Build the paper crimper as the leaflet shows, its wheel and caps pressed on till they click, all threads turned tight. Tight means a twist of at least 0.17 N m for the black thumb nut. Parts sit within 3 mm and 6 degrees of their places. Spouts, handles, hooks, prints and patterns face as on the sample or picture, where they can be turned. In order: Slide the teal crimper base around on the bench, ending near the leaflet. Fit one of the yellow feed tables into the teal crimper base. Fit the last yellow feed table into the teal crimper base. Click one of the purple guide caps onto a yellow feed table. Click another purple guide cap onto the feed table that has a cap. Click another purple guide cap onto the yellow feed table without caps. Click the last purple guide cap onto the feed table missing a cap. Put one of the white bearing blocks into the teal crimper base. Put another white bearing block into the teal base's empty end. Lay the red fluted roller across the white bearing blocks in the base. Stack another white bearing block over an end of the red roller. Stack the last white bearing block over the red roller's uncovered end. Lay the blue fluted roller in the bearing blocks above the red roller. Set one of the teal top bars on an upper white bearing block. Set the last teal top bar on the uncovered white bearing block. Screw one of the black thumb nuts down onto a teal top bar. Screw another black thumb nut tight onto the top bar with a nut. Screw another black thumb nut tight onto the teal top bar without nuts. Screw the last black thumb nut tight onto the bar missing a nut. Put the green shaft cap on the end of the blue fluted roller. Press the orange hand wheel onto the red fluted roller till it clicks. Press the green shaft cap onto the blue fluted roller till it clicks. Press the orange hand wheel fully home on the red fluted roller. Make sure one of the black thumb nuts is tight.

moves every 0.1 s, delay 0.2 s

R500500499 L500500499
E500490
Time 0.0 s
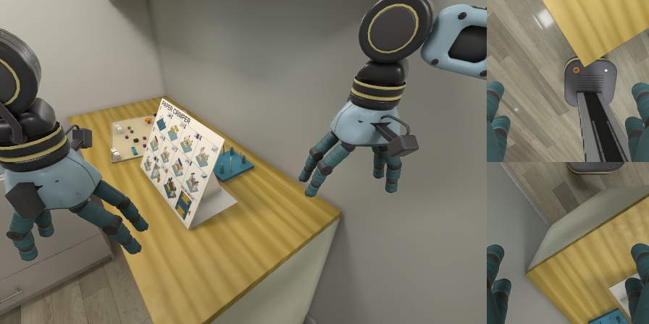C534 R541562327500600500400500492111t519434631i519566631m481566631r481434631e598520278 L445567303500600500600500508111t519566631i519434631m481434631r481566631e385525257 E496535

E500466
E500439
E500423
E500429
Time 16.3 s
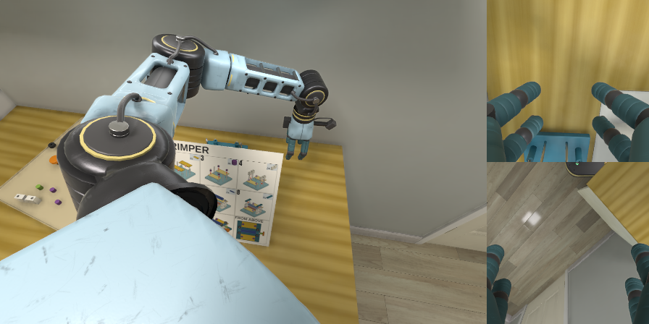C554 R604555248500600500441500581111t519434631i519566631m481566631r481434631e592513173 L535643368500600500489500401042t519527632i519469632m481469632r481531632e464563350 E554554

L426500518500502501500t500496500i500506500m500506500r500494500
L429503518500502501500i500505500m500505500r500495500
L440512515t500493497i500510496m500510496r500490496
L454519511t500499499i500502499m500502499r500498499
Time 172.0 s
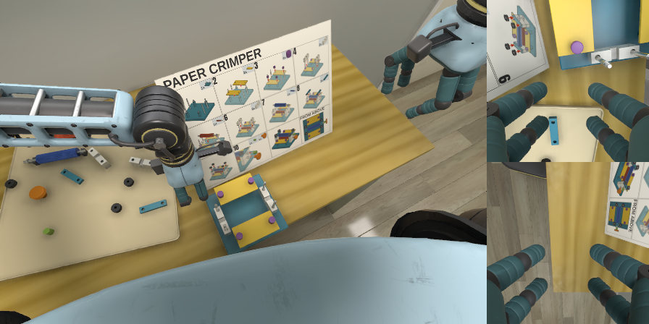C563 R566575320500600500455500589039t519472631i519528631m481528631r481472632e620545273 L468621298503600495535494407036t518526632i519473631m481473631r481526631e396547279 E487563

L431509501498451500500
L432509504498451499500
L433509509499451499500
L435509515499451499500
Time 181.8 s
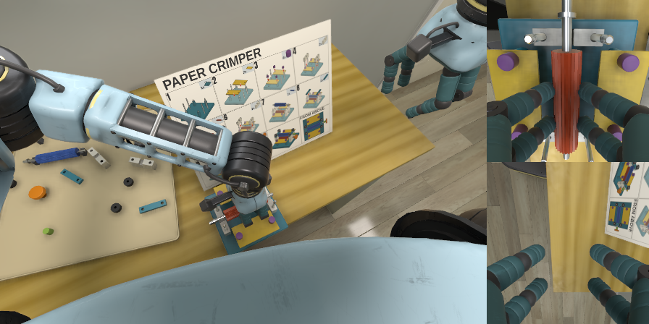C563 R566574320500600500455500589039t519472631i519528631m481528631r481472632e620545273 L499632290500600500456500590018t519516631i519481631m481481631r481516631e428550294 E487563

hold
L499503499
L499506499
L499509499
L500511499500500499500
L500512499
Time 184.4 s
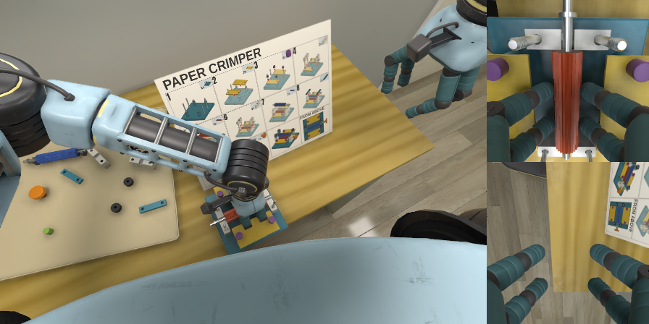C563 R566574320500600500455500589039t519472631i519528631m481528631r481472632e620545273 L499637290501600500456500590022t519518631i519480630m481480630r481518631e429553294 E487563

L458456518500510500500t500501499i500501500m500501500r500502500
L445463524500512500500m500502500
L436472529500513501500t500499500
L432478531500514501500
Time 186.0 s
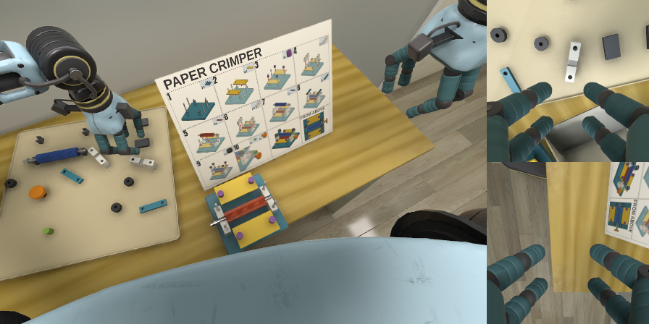C563 R566574320500600500455500589039t519472631i519528631m481528631r481472632e621545273 L432616322501600499505501600028t519522631i519478631m481478631r481522631e384541266 E487563

L497549499501509500500
L499532498
L499517498501503500500
hold
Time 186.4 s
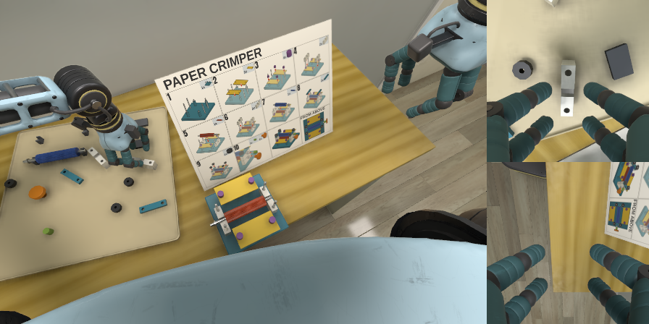C563 R566574320500600500455500589039t519472631i519528631m481528631r481472632e620545273 L429634323500600499517501599028t519522631i519478631m481478631r481522631e385548268 E487563

hold
hold
L500500499
hold
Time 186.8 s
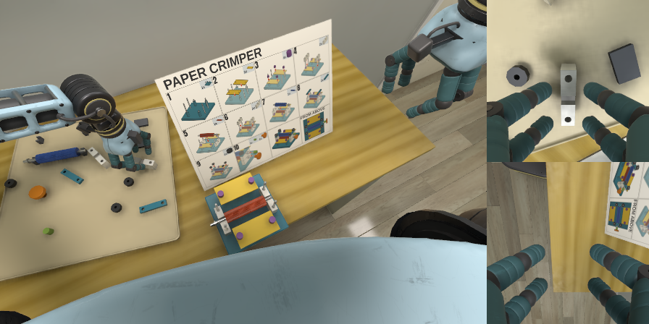C563 R566574320500600500455500589039t519472631i519528631m481528631r481472632e620545273 L429637323500600500519500598028t519522631i519478631m481478631r481522631e386549269 E487563

hold
L500506499
L501511499
L501513499
L500511500
L500508499
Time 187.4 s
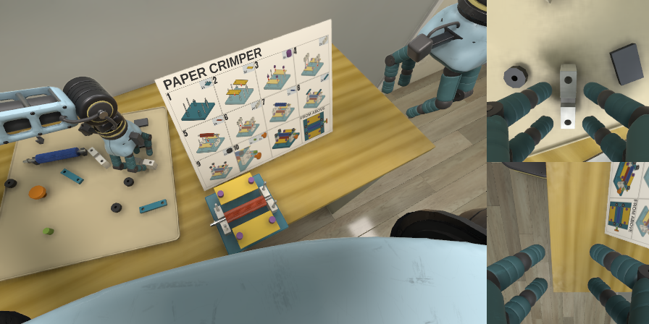C563 R566574320500600500455500589039t519472631i519528631m481528631r481472632e620545273 L429638323500600500518500598028t519522631i519478631m481478631r481522631e386550269 E487563

L500506499t500494499i500504500m500504500r500495500
L500504499
L500503499t500495500i500504500
Lt500496500i500504500m500504500r500495500
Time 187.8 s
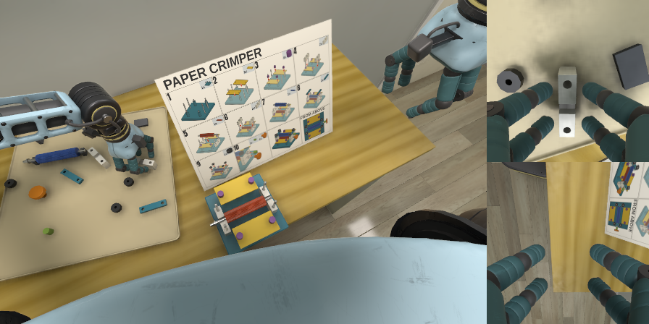C563 R566574320500600500455500589039t519472631i519528631m481528631r481472632e620545273 L429642323500600500519500598023t519519631i519479631m481479631r481521631e387552270 E487563

Lt500496500i500504500m500504500r500495500
Lt500495500i500504500r500495500
Lt500498500i500504500m500504500r500495500
Li500501500m500501500r500499500
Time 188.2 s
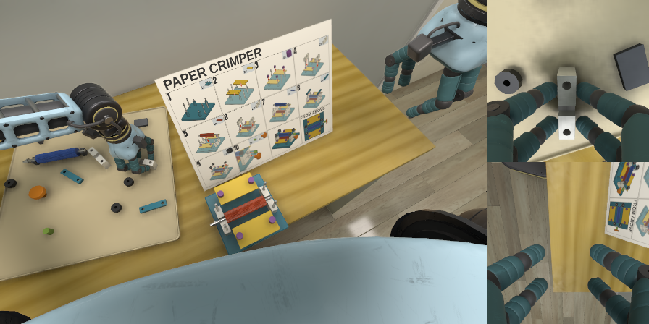C563 R566574320500600500455500589039t519472631i519528631m481528631r481472632e620545273 L429642324500600500519500598014t519514631i519484631m481484631r481515631e387552270 E487563

Lt500495498i500508497m500507498r500493497
L499498498t500490495i500515493m500514494r500485493
L501487497t500487494i500520491m500519491r500481491
L505475495500502500500
L517465486500509500500t500489495m500518492
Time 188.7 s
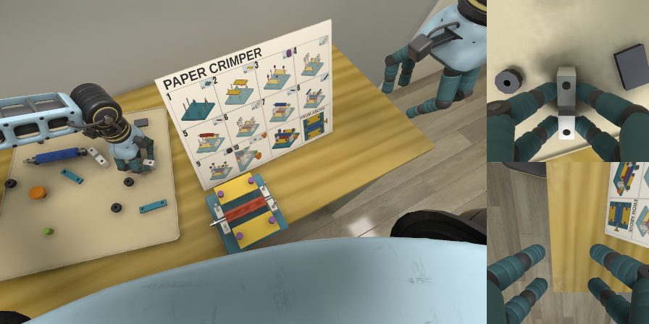C563 R566574320500600500455500589039t519472631i519528631m481528631r481472632e620545273 L429642323500600500518500598011t519512631i519485631m481485631r481513631e387552270 E487563

L530463476500516500500
L541465467500522500500r500483492
L548470461499525500500e504484505
L551474458499526500500e510485511
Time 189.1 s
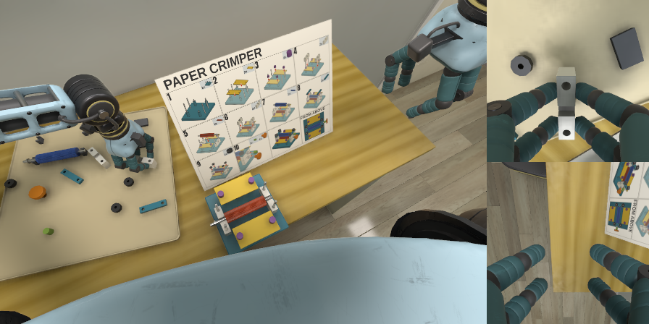C563 R566574320500600500455500589039t519472631i519528631m481528631r481472632e621545273 L433634320500600500525500597010t519512630i519485631m481486630r481512630e386548268 E487563

L552475457499526500500
L553476457499526500500
L553477456499526500500
L553477456500526499500
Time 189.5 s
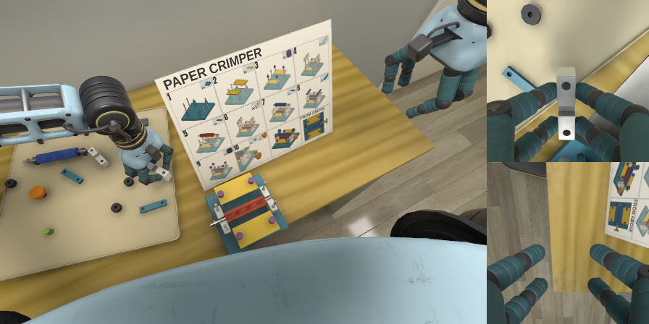C563 R566574320500600500455500589039t519472631i519528631m481528631r481472632e620545273 L448625309500600500550500587010t519512630i519485631m481486630r481512630e387544271 E487563

L553477456500526499500
L553478456499526499500
L552482457499526500500e542490529
L545493463499524500500e540495526
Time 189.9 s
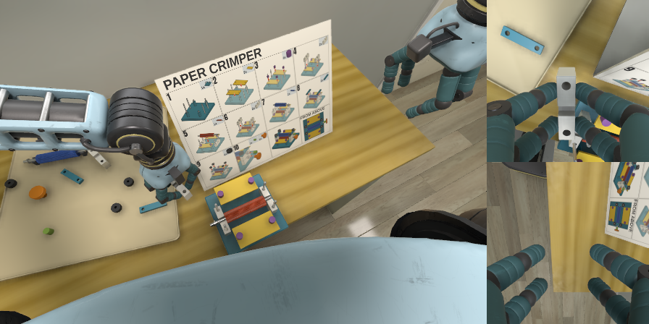C563 R566574320500600500455500589039t519472631i519528631m481528631r481472632e620545273 L465618296500600501571500570010t519512630i519485631m481486630r481512630e394540277 E487563

L535504470499520499500e536501521
L522509480499514499500
L512507489
hold
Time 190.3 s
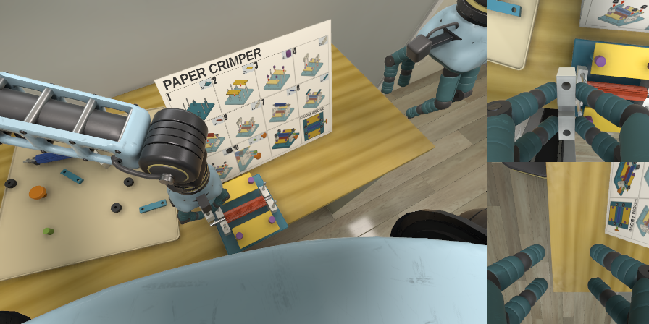C563 R566575320500600500455500589039t519472631i519528631m481528631r481472632e620545273 L479614285499600500587501550010t519512630i519485631m481486630r481512630e406538286 E487563

L501501497
hold
hold
L506502501
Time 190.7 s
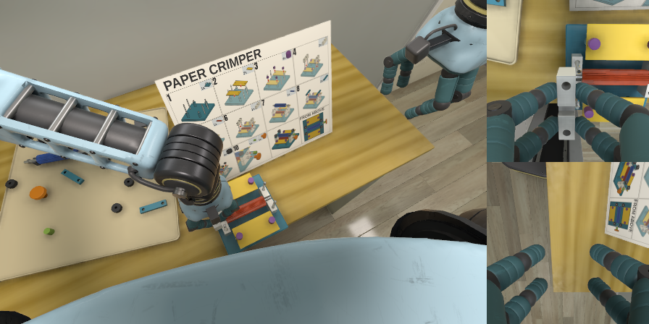C563 R566575320500600500455500589039t519472631i519528631m481528631r481472632e620545273 L482617282500600499590500543010t519512630i519485631m481486630r481512630e410540288 E487563

L512504503500501501500
L512508503
L508510501
L503510500
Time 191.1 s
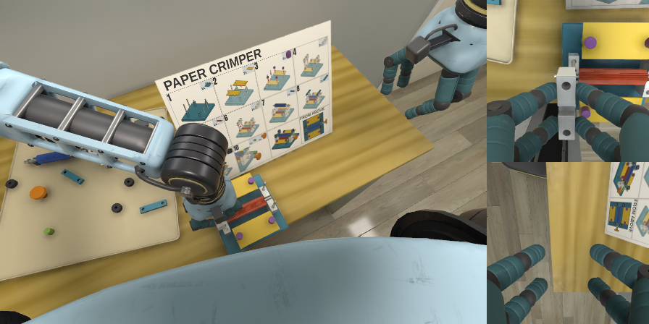C563 R566575320500600500455500589039t519472631i519528631m481528631r481472632e620545273 L485618283499600499590501543010t519512630i519485631m481486630r481512630e411540289 E487563

L500509499
L499508499
L499508499
L499509499
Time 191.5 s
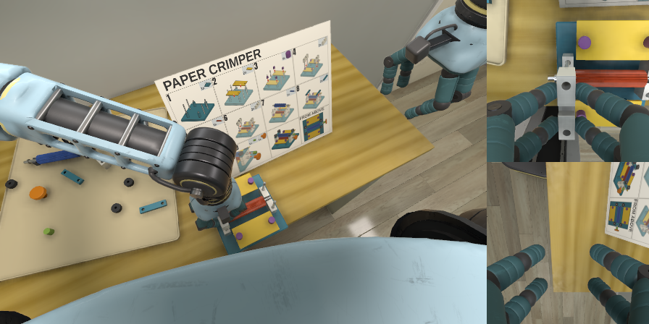C563 R566575320500600500455500589039t519472631i519528631m481528631r481472632e620545273 L486621283499600499590502543010t519512630i519485631m481486630r481512630e414542290 E487563

L499510499
L499511498
L499510498
L499507498
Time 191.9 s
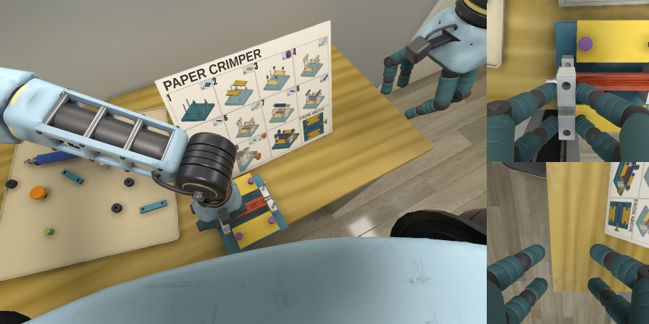C563 R566575320500600500455500589039t519472631i519528631m481528631r481472632e620545273 L486624283499600499590501543010t519512630i519485631m481486630r481512630e414544290 E487563

hold
L499504499
hold
hold
L499501499
L499498499
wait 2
L499501499
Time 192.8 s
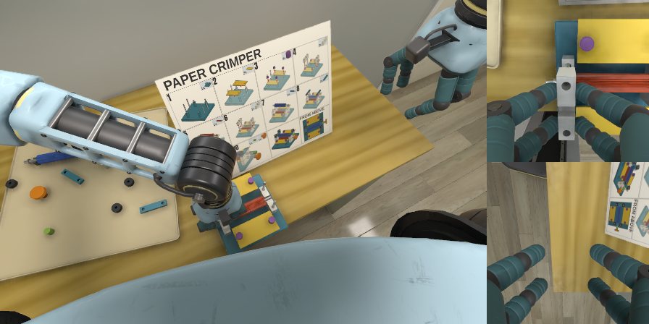C563 R566575320500600500455500589039t519472631i519528631m481528631r481472632e620545273 L486625283499600499590501543010t519512630i519485630m481486630r481512630e415544290 E487563

L499503499
L499504499
L500504499t500490496
L500503499
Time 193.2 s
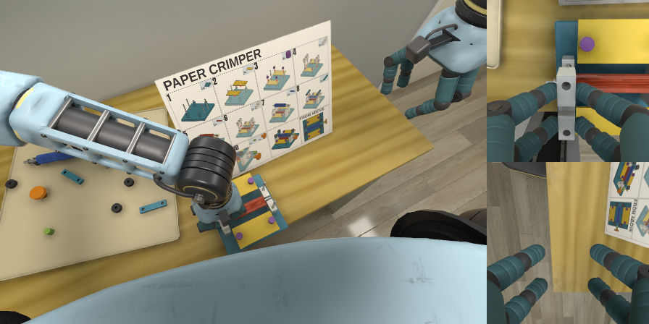C563 R566575320500600500455500589039t519472631i519528631m481528631r481472632e620545273 L486625283499600499590501543010t519512630i519485630m481486630r481512630e415545290 E487563

hold
L499501499
hold
hold
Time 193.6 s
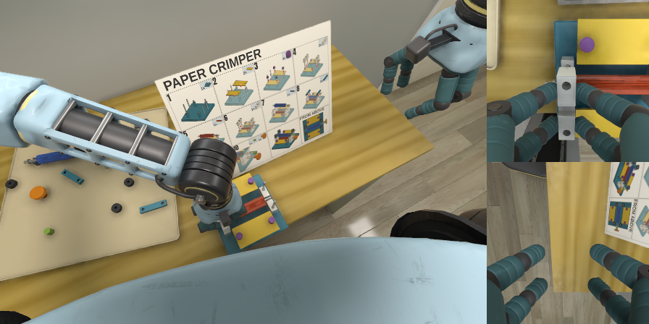C563 R566575320500600500455500589039t519472631i519528631m481528631r481472632e620545273 L486626283499600499590501543010t519512630i519485630m481486630r481512630e415545290 E487563

hold
L499511499
L499521499
L499523498
L500517498t500492497i500514494m500514494r500487495
Lt500497499i500505498m500505498r500496498
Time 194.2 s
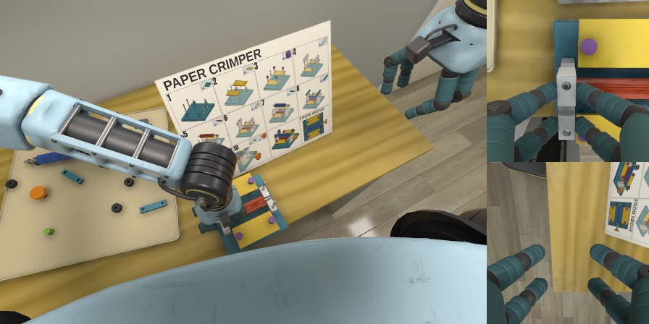C563 R566575320500600500455500589039t519472631i519528631m481528631r481472632e620545273 L486630283499600499590501543010t519512630i519485630m481486630r481512630e415547291 E487563

L500504499t500501500i500499500m500499500r500501500
L499502499t500503500i500497500m500497500r500503500
Lt500503500i500497500m500497500r500503500
hold
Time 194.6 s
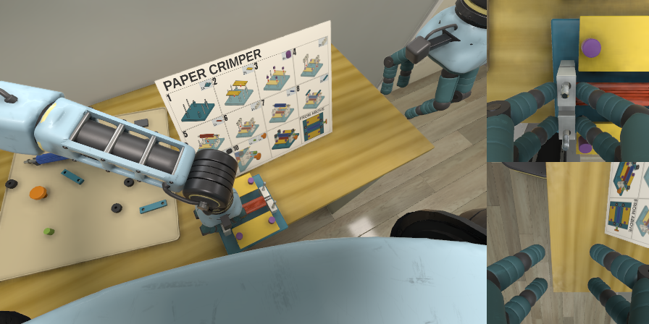C563 R566575320500600500455500589039t519472631i519528631m481528631r481472632e620545273 L486633283499600499590501543013t519513630i519484631m481484630r481514631e416549291 E487563

Lt500502500i500499500m500499500r500502500
Lt500502500r500502500
Lt500502500r500502500
L499497499m500499500
L499485499t500502500
L496471500t500504500i500496500m500496500r500504500
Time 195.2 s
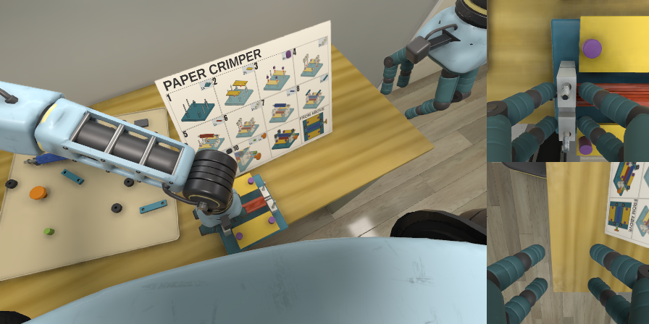C563 R566575320500600500455500589039t519472631i519528631m481528631r481472632e620545273 L486634283499600499590501543019t519517630i519482631m481482630r481518631e416549291 E487563

L485458506500497500500
L472454513500494500500
L455467521500492500500
L443485527500491500500
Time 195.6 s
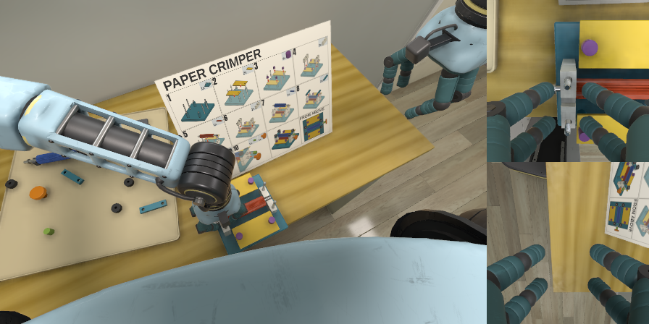C563 R566575320500600500455500589039t519472631i519528631m481528631r481472632e620545273 L485627284499600499590501543025t519521630i519479631m481479631r481521631e414546290 E487563

L434502531500491500500
L431511533500491500500e451500460
L431515533500491500500
L431517533500491500500
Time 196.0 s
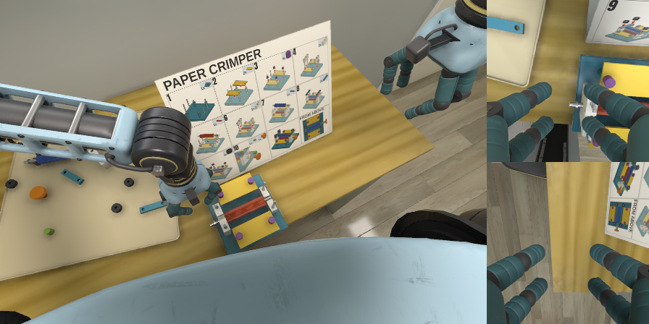C563 R566575320500600500455500589039t519472631i519528631m481528631r481472632e620545273 L472619290499600499587501550028t519522630i519478631m481478631r481522631e398541281 E487563

L430517533501491501500
L429518533501491501500
L429518533501491501500
L429518533501491501500
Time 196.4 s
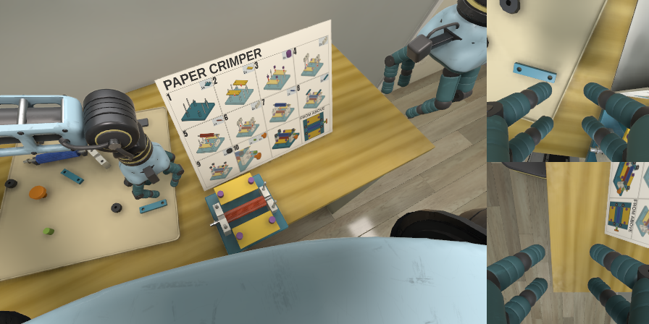C563 R566575320500600500455500589039t519472631i519528631m481528631r481472632e620545273 L449624302500600499581500559028t519522630i519478631m481478631r481522631e386542268 E487563

L430518533501491500500
L430517533501491501500
L430518533500491501500e497508495
L431517533501491501500e500506500
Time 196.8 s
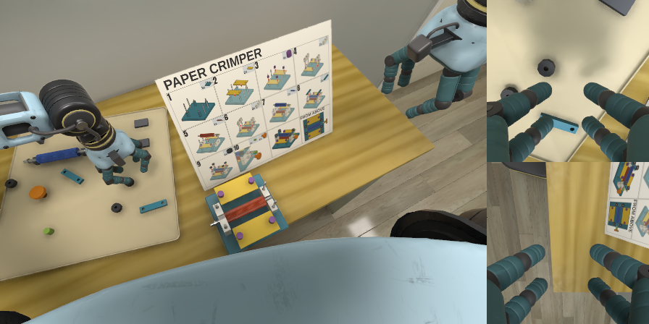C563 R566575320500600500455500589039t519472631i519528631m481528631r481472632e621545273 L430629311500600499576500565028t519522630i519478631m481478631r481522631e380545260 E487563

L438515530501492501500
L448513525501493501500
L464509517
L479505509
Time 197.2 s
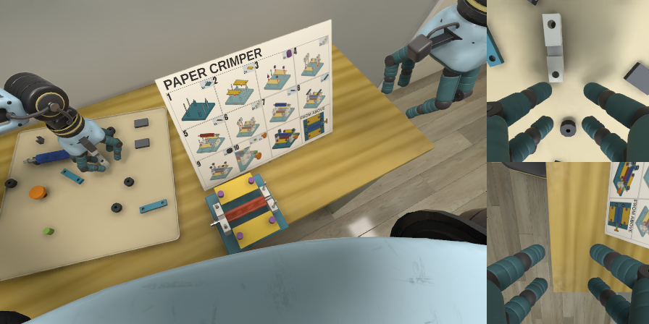C563 R566574320500600500455500589039t519472631i519528631m481528631r481472632e621545273 L407635323501600499568500573028t519522630i519478631m481478631r481522631e379547259 E487563

hold
L497500501
hold
hold
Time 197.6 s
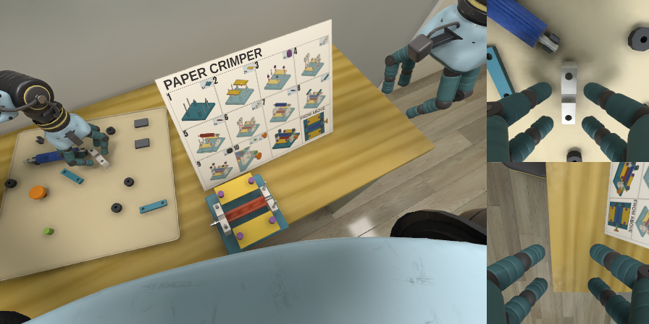C563 R566574320500600500455500589039t519472631i519528631m481528631r481472632e621545273 L398637327500600500565500576028t519522630i519478631m481478631r481522631e380549260 E487563

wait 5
L501500499
hold
hold
hold
L500505499
L501510499
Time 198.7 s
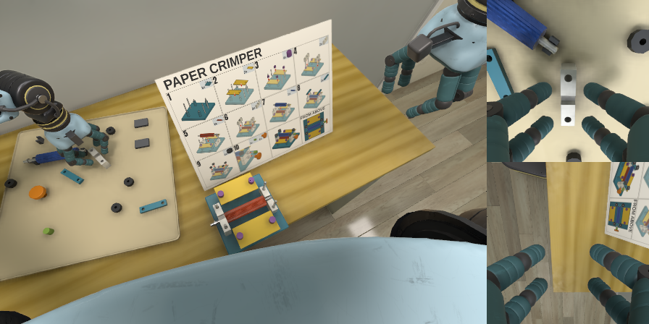C563 R566574320500600500455500589039t519472631i519528631m481528631r481472632e621545273 L398637327500600500565500576028t519522630i519478631m481478631r481522631e380549260 E487563

L501512499
L501511499
L500508499
L499506499t500496500i500504500m500504500r500496500
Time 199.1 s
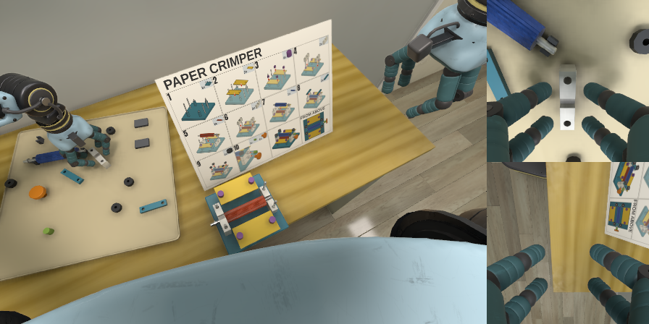C563 R566574320500600500455500589039t519472631i519528631m481528631r481472632e621545273 L398639327500600500565500576028t519522630i519478631m481478631r481522631e381550261 E487563

L499504499
L500503499i500504500r500496500
Lt500496500i500504500m500504500r500496500
Li500504500r500496500
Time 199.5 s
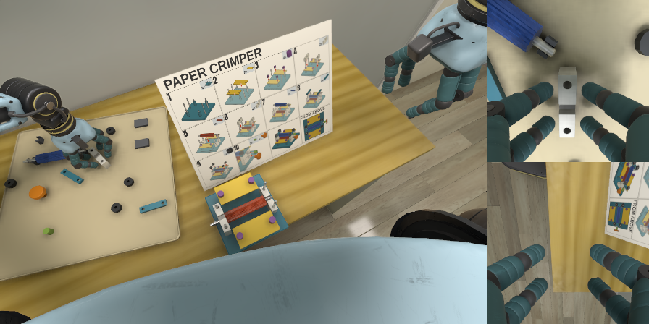C563 R566574320500600500455500589039t519472631i519528631m481528631r481472632e621545273 L398642327500600500565500576022t519519630i519480631m481480630r481520631e381551262 E487563

Lt500497500i500504500m500504500r500496500
Lt500497500i500504500m500504500r500496500
Lt500496500i500501500r500496500
Lt500499500i500503499r500497499
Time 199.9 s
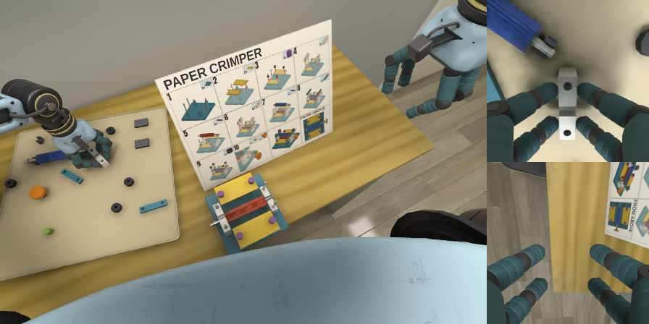C563 R566574320500600500455500589039t519472631i519528631m481528631r481472632e621545273 L398642327500600500565500576015t519515630i519484631m481484631r481515631e381551262 E487563

L500498499t500495498i500511496m500510496r500490496
L502487498t500491495i500518492m500517492r500483492
L507474497500501500500t500489495i500519491m500519491r500482491
L522465493500502500500i500518492
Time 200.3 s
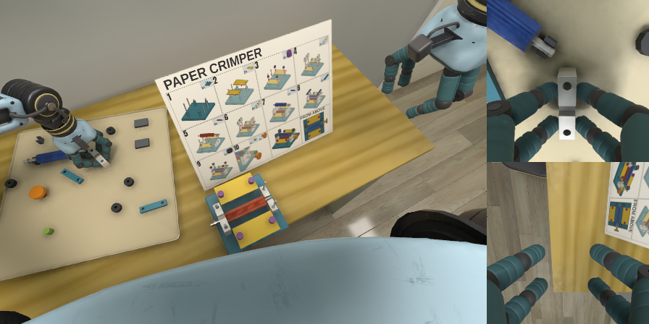C563 R566574320500600500455500589039t519472631i519528631m481528631r481472632e621545273 L398642327500600500565500576012t519514631i519485631m481485631r481514631e381551262 E487563

L540462487500504499500m500517492r500483492
L555465483500505499500
L563470481500506500500e505484507
L567474480500507500500
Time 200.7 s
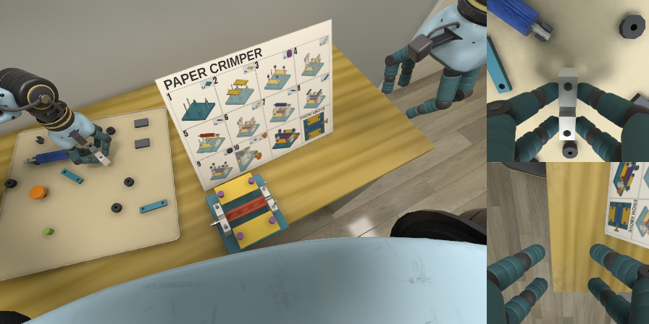C563 R566574320500600500455500589039t519472631i519528631m481528631r481472632e621545273 L401635326500600500566500575010t519513630i519486630m481486630r481513630e380547260 E487563

L568476479499507500500
L569477478499507499500
L569477478499506499500
L569477478500506499500
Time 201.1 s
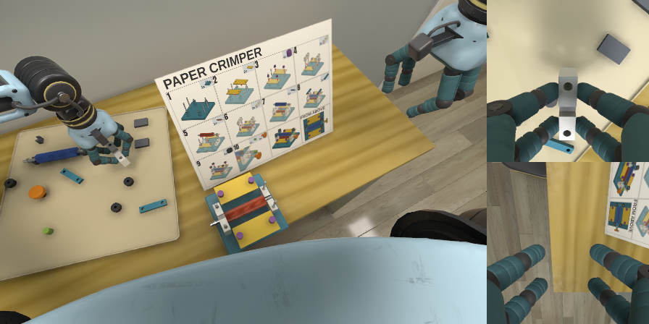C563 R566574320500600500455500589039t519472631i519528631m481528631r481472632e620545273 L423625321500600501571500570010t519513630i519487630m481486630r481513630e381542262 E487563

L570477479500506499500
L570477479500507500500e529486531
L570477479500507500500e535485533
L569477478499507499500e540486533
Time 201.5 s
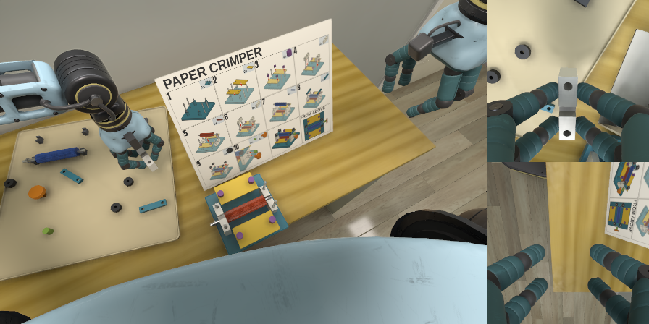C563 R566574320500600500455500589039t519472631i519528631m481528631r481472632e620545273 L444618315500600500576500565010t519513630i519487630m481486630r481513630e387539269 E487563

L569477478499507499500e542486531
L569477478499507499500
L568477478500506499500
L569477478500506499500
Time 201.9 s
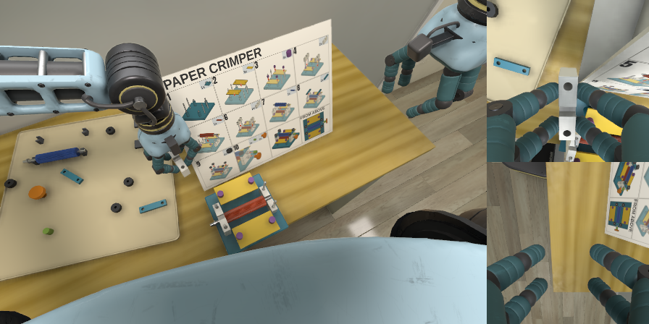C563 R566574320500600500455500589039t519472631i519528631m481528631r481472632e620545273 L465611309500600500580500559010t519513630i519487630m481486630r481513630e398535279 E487563

L569477478500506499500
L569480478500507499500
L568487479500507499500
L560507481500506499500
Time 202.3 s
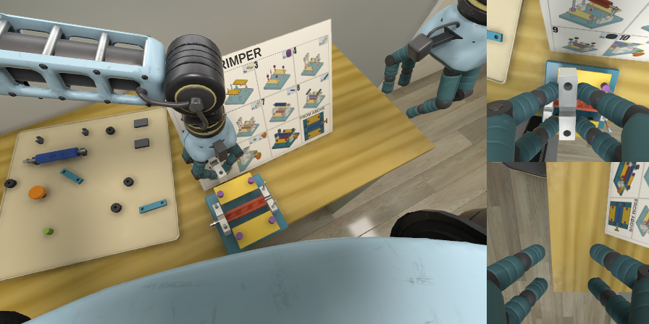C563 R566574320500600500455500589039t519472631i519528631m481528631r481472632e620545273 L487604303499600500584500554010t519513630i519487630m481486630r481513630e414531288 E487563

L549527484500506499500
L532541489500506499500
L517543493500505499500
L506533497
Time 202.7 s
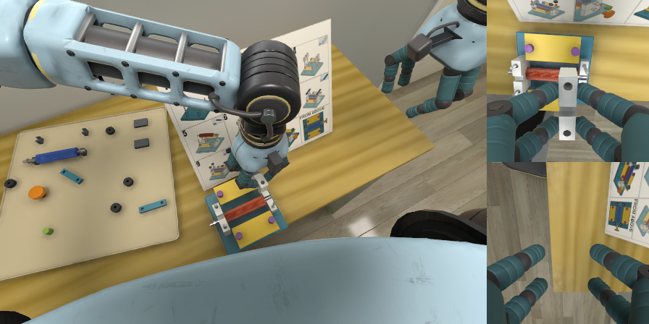C563 R566574320500600500455500589039t519472631i519528631m481528631r481472632e620545273 L506604297499600500588501548010t519513630i519487630m481486630r481513630e431532293 E487563

L501521498
hold
hold
L499501499
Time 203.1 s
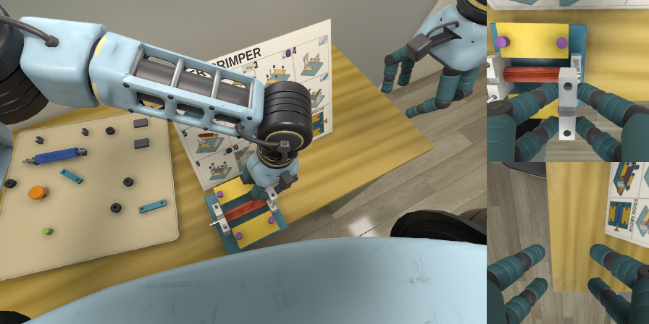C563 R566574320500600500455500589039t519472631i519528631m481528631r481472632e620545273 L510615296500600499590501544010t519513630i519487630m481486630r481513630e437537294 E487563

hold
hold
hold
hold
L498499499
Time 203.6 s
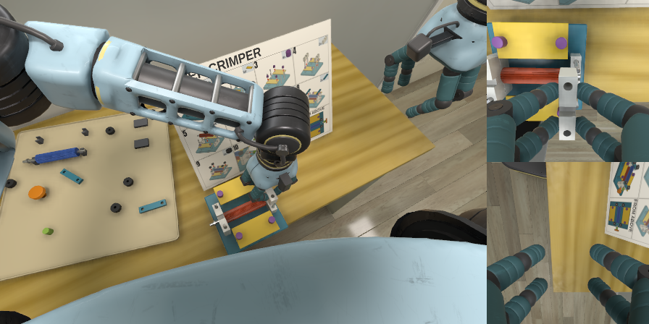C563 R566574320500600500455500589039t519472631i519528631m481528631r481472632e620545273 L510616296500600500590500544010t519513630i519487630m481486630r481513630e437538294 E487563

hold
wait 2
L505501500
L510504502
L510508502
